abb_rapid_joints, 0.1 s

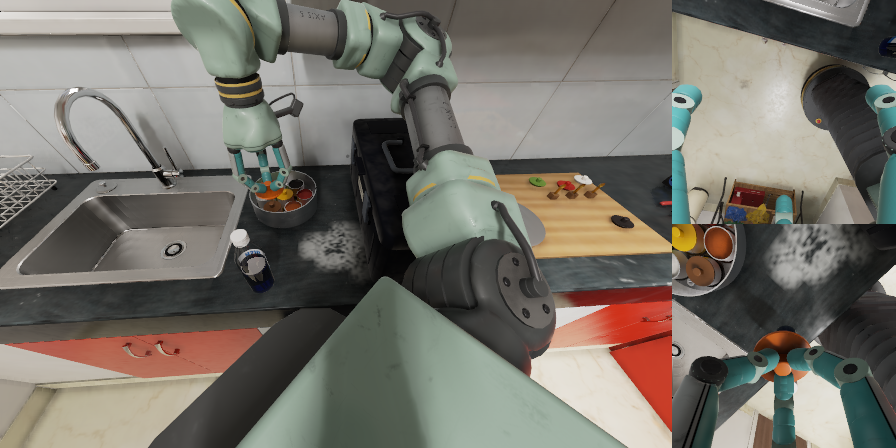R joints 117 48 -91 115 -109 124 58, 410 -227 275, 0 -1 -100, -84 54 0, 9, tips 0 -14 145, 11 6 145, -11 6 145. L joints 136 23 -113 63 -102 135 -103, 522 194 435, 0 0 -100, 0 -100 0, 142, tips 0 82 147, 71 -41 147, -71 -41 147. Torso joints 353. Base. Head -48 48. Camera 81 -57 545, 44 -50 -75, -74 -67 1
T_ROB_R: MoveAbsJ [116.5,48.4,-90.8,114.8,-109.4,124.1,57.5], vmax, fine, tool0;
T_ROB_R: g_MoveTo 9.3;
T_ROB_R: Set_thumb [0.0,-13.6,145.1];
T_ROB_R: Set_index [10.7,5.6,145.3];
T_ROB_R: Set_middle [-10.7,6.1,145.1];
T_ROB_L: MoveAbsJ [135.7,22.5,-113.1,62.6,-102.1,135.3,-103.5], vmax, fine, tool0;
T_ROB_L: g_MoveTo 142.1;
T_ROB_L: Set_thumb [0.0,82.0,146.6];
T_ROB_L: Set_index [71.1,-41.0,146.5];
T_ROB_L: Set_middle [-71.1,-41.0,146.5];
Set_torso [352.7];
Set_base [0.0,0.0,0.0];
Set_head [-47.9,48.0];

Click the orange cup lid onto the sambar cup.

T_ROB_R: MoveAbsJ [116.6,48.5,-90.7,115.0,-109.3,124.1,57.6], vmax, fine, tool0;
T_ROB_R: g_MoveTo 0.0;
T_ROB_R: Set_thumb [0.0,1.4,137.0];
T_ROB_R: Set_index [-8.4,-7.2,131.3];
T_ROB_R: Set_middle [6.6,-3.4,133.8];
T_ROB_L: MoveAbsJ [135.8,22.6,-113.0,62.9,-102.1,135.2,-103.2], vmax, fine, tool0;
Set_base [28.1,27.3,0.0];
